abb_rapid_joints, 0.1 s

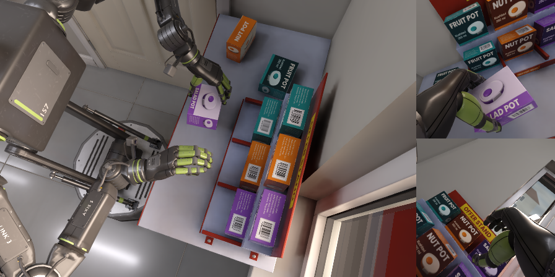R joints 69 42 -102 124 -43 -66 90, 508 -43 222, 88 18 -45, 35 41 84, 67, tips 15 6 125, 21 87 125, 3 88 125, -13 88 122, -28 90 109. L joints 52 61 -61 127 46 -70 75, 445 187 132, -1 -28 -96, -99 -10 4, 90, tips 15 5 125, 21 -101 126, 4 -99 125, -13 -98 122, -28 -95 107. Torso joints 431. Base. Camera 634 -223 1030, -15 30 -94, 95 31 -6
T_ROB_R: MoveAbsJ [68.7,42.2,-101.8,124.2,-43.2,-66.3,89.6], vmax, fine, tool0;
T_ROB_R: g_MoveTo 66.5;
T_ROB_R: Set_thumb [15.0,6.1,124.6];
T_ROB_R: Set_index [21.4,87.5,125.4];
T_ROB_R: Set_middle [3.5,87.8,125.4];
T_ROB_R: Set_ring [-12.6,88.2,121.8];
T_ROB_R: Set_little [-27.5,90.1,108.9];
T_ROB_L: MoveAbsJ [52.2,60.9,-60.8,127.0,45.6,-70.5,75.3], vmax, fine, tool0;
T_ROB_L: g_MoveTo 89.6;
T_ROB_L: Set_thumb [14.5,5.0,124.5];
T_ROB_L: Set_index [20.9,-100.7,125.8];
T_ROB_L: Set_middle [3.8,-98.6,125.2];
T_ROB_L: Set_ring [-12.6,-98.5,121.5];
T_ROB_L: Set_little [-27.8,-95.1,107.0];
Set_torso [431.5];
Set_base [0.0,0.0,0.0];

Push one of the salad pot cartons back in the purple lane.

T_ROB_R: MoveAbsJ [74.0,42.5,-104.7,129.5,-45.9,-61.2,84.6], vmax, fine, tool0;
T_ROB_R: g_MoveTo 71.5;
T_ROB_R: Set_thumb [15.0,2.7,124.6];
T_ROB_R: Set_index [21.4,90.8,125.4];
T_ROB_R: Set_middle [3.5,89.9,125.4];
T_ROB_R: Set_ring [-12.6,90.4,121.8];
T_ROB_R: Set_little [-27.5,92.6,107.9];
T_ROB_L: MoveAbsJ [54.2,59.2,-55.0,124.8,55.5,-71.1,85.3], vmax, fine, tool0;
T_ROB_L: g_MoveTo 74.9;
T_ROB_L: Set_thumb [14.6,-11.9,126.6];
T_ROB_L: Set_index [20.8,-93.8,127.2];
T_ROB_L: Set_middle [4.0,-94.3,125.3];
T_ROB_L: Set_ring [-12.5,-95.3,122.1];
T_ROB_L: Set_little [-28.0,-96.8,106.9];
Set_base [0.0,-0.1,0.0];
